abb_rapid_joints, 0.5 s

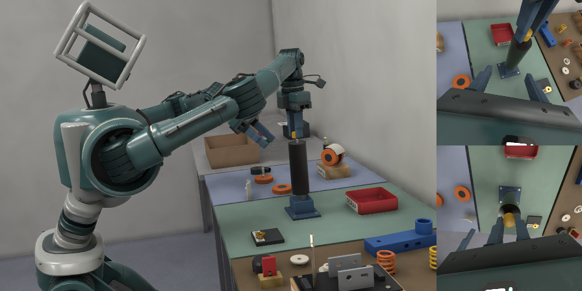R joints 110 12 -94 57 -73 100 -140, 557 -73 246, 0 1 -100, 11 -99 -1, 24. L joints 93 32 -78 114 65 -69 48, 495 -2 221, 56 -44 -70, -62 -79 0, 70. Torso joints 265. Base. Camera -45 -1345 539, 27 94 -21, 95 -30 -11
T_ROB_R: MoveAbsJ [109.9,11.8,-94.2,57.1,-73.3,100.2,-139.9], vmax, fine, tool0;
T_ROB_R: g_MoveTo 23.9;
T_ROB_L: MoveAbsJ [92.9,32.2,-78.4,114.0,65.2,-68.9,47.8], vmax, fine, tool0;
T_ROB_L: g_MoveTo 70.0;
Set_torso [265.5];
Set_base [0.0,0.0,0.0];

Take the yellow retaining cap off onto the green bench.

T_ROB_R: MoveAbsJ [111.5,16.2,-93.8,54.4,-74.0,103.6,-146.1], vmax, fine, tool0;
T_ROB_R: g_MoveTo 0.0;
T_ROB_L: MoveAbsJ [92.9,32.1,-78.4,114.0,65.2,-68.9,47.8], vmax, fine, tool0;
